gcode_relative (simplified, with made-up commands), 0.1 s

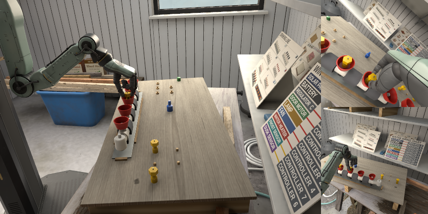R 471 -83 850, 0 0 -100, 98 -22 0, 11, tips 18 34 149, 22 74 151, 8 54 84, -14 50 74. Base. Camera 396 -1098 1264, 19 88 -44, 97 -24 -7

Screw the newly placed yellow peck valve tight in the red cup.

G91 G1 X0.0 Y0.0 Z0.0 A0.0 B0.0 C0.0 S15.1
M100 (thumb) -0.6 -3.3 0.1
M100 (index) -0.3 2.2 0.3
